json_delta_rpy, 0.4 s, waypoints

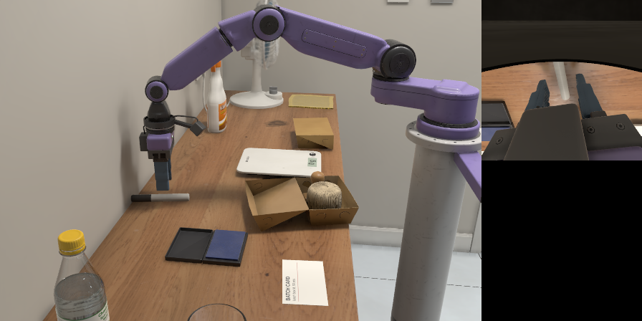R 621 67 54, 0 0 -100, 19 -98 0, 44. Camera 289 1056 538, 14 -91 -39, -99 -15 0

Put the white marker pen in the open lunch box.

{"arm": {"position": {"x": -4.8, "y": 0.6, "z": -39.6}, "rotation": {"roll": 0.4, "pitch": -0.2, "yaw": -0.5}, "grip": 0.04}}
